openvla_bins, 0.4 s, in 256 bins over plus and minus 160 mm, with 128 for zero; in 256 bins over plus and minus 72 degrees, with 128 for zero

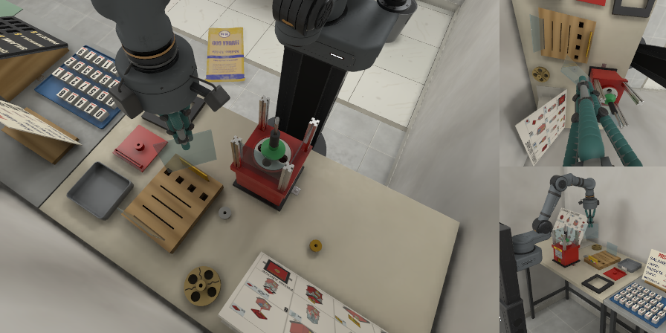R -128 -53 521, -2 46 89, -32 -85 43, 7. Base. Camera 754, -1 -41 -91

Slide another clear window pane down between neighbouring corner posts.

179 81 107 127 111 94 0 128 128 128
